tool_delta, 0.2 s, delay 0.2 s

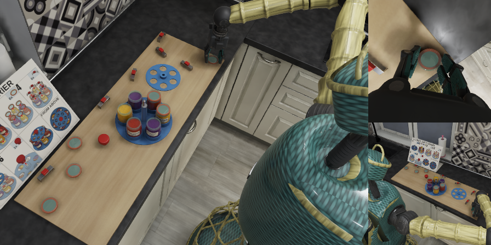R 258 1086 1089, 0 100 0, 100 0 4, 52. Base. Camera 2036, 9 83 55, 99 -11 0

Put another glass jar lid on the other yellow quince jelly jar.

R494493491500500500490
